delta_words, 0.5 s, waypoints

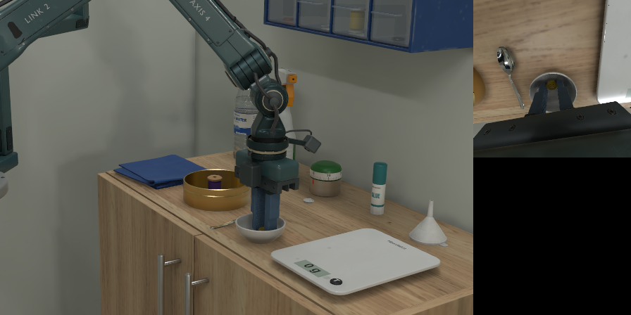R 58 483 1241, 0 100 0, 63 0 -78, 20. Camera 508, 1 28 96, 100 -2 0

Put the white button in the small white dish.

R up 8 tipaway 0 open 15
